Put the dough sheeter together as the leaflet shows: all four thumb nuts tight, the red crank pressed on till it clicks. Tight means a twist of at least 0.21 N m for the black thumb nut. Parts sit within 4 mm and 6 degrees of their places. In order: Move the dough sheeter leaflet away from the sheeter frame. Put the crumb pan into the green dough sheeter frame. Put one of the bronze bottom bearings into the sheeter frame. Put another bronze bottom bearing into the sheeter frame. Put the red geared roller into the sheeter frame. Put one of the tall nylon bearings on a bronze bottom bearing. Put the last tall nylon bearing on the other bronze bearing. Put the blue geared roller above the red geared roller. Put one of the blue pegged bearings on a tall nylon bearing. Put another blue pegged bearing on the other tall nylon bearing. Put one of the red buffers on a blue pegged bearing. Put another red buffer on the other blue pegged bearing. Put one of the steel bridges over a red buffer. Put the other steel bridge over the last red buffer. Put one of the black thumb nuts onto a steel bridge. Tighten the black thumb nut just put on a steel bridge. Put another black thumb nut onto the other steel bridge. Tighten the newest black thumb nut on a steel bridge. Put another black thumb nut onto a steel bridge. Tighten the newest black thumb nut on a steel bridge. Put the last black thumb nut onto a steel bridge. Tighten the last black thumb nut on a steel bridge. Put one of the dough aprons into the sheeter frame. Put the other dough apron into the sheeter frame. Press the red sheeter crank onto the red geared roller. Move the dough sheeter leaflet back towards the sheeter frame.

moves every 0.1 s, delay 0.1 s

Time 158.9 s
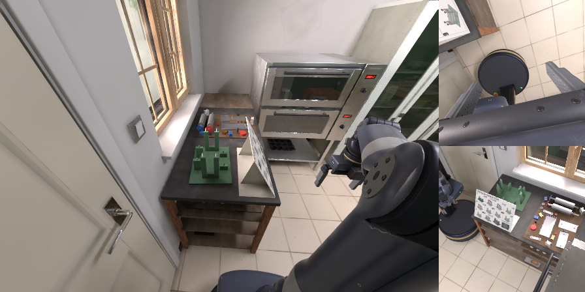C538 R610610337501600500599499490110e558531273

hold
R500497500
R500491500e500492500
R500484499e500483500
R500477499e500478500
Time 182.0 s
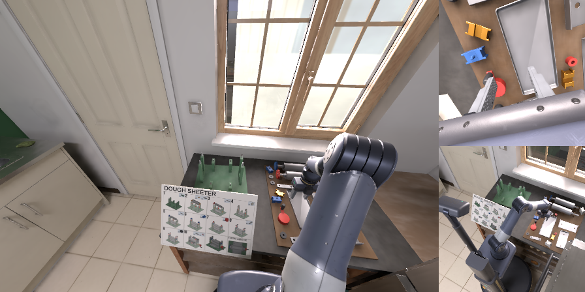C538 R607669363500600500600500494055e576552310

hold
hold
hold
R500499499
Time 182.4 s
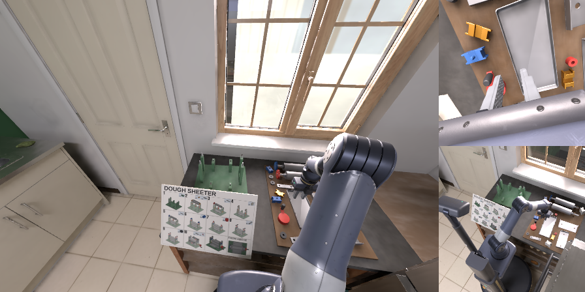C538 R607669363500600500600500494021e576552310

hold
hold
R500502499
R500507499
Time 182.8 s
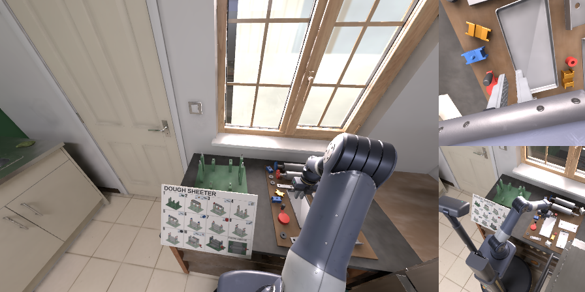C538 R607669363500600500600500494016e577553311

R500515499
R500524499
R499531499500499500500
R499534499
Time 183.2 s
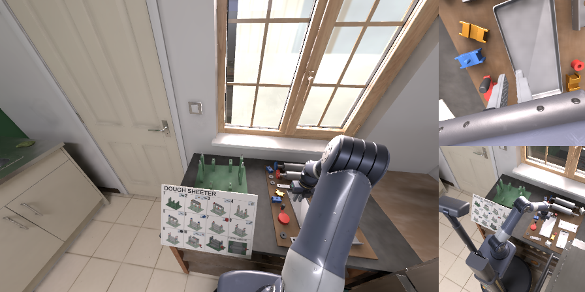C538 R607679363500600499600500494016e579558315

R499533498
R500528498
R500520499
R500511500
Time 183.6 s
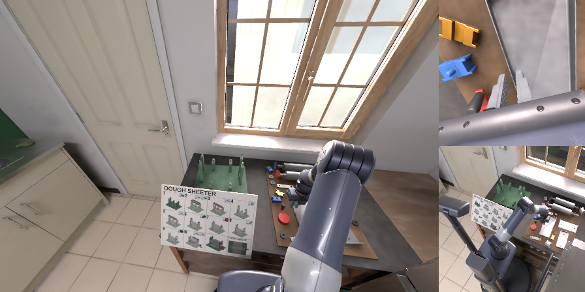C538 R607692363500600499600500495016e582565320

R499506499
hold
hold
hold
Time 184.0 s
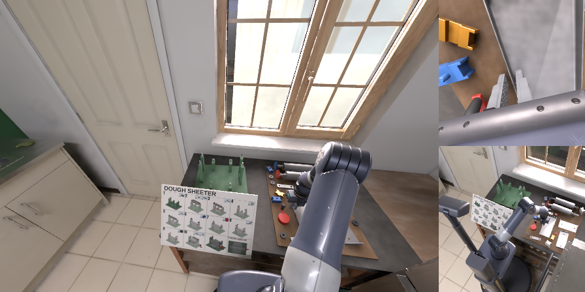C538 R607694363500600500600500495016e582566321

R500499499501500500484
hold
hold
hold
hold
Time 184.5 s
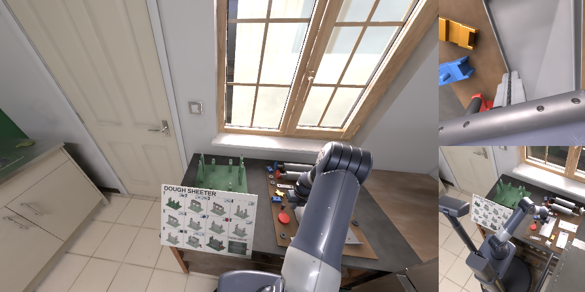C538 R607694363500600500600500495003e583566321

hold
R500497500
R500492500
R500481500
R500468499
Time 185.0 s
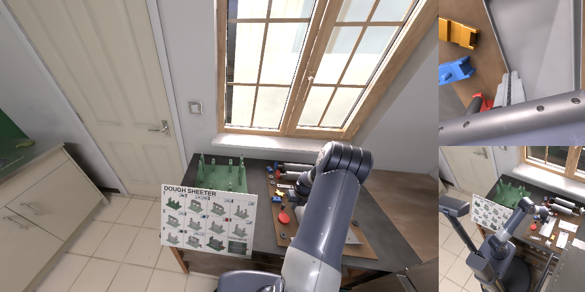C538 R607691363499600500600501495003e582563319

R499455500500499499500
R497445503499497499500
R491445510499494500500
R483451520500489500500
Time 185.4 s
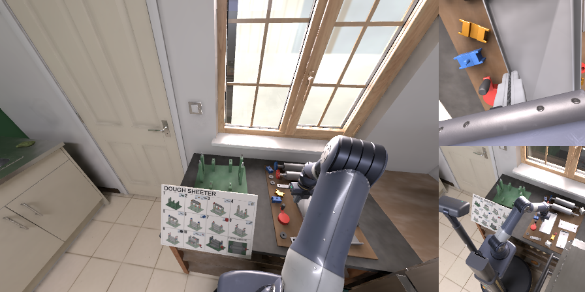C538 R606671364500600500600500498003e575552311

R473461530500483500500
R464469538500478500500
R457475540500475500500
R452477540501474500500
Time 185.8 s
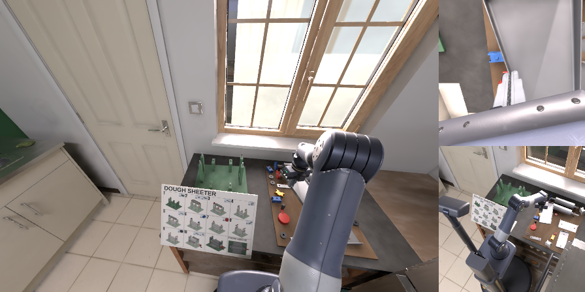C538 R593656378500600499597500525003e566551313

R449478536501475500500
R447479532500475500500
R444480529500475500500
R441482525501475500500
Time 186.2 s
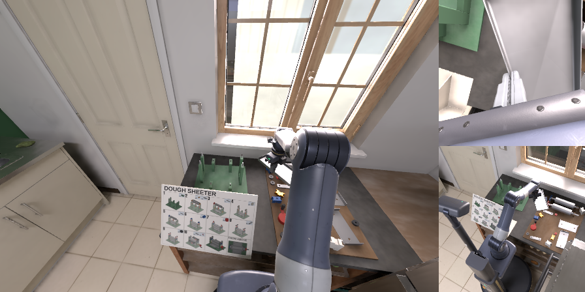C538 R570646394501600499580500560003e555553319

R440484520501475500500
R438485517500475501500
R438488512500475501500
R437490508501475500500
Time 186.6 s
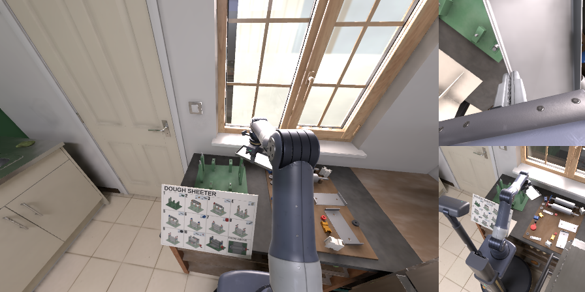C538 R543640402500600499551501586003e543556323

R437492503501476500500
R439495500500477500500
R449501497500480500500
R463505496501486501500
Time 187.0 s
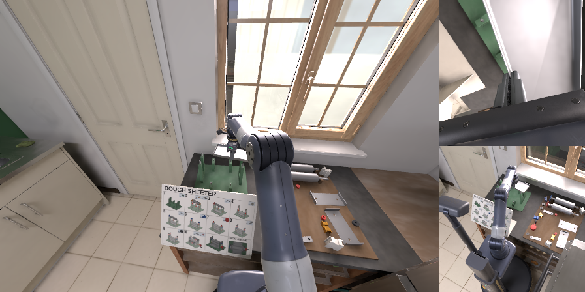C538 R516638404501600499517500598003e531559324

R477508497501491501500
R491508498
R498505499
hold
